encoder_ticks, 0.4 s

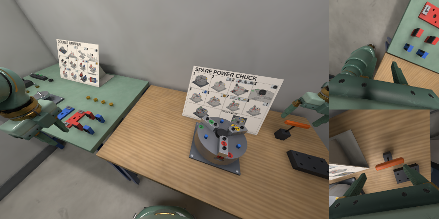R joints 91 73 -84 65 -126 109 -18, 466 -599 155, -1 1 -100, -42 -91 0, 104. L joints 107 86 -94 129 131 -114 -19, 348 376 197, -1 0 -100, 99 -17 0, 42. Torso joints 322. Base. Camera 153 0 538, 69 1 -72, 1 -100 0
3079,2877,1098,2788,609,3286,1839,104,3263,3027,973,3514,3544,748,1832,42,322,0,0,2048

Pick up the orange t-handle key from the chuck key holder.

3083,2866,1090,2729,610,3278,1733,104,3263,3026,973,3514,3544,748,1833,42,322,0,0,2048
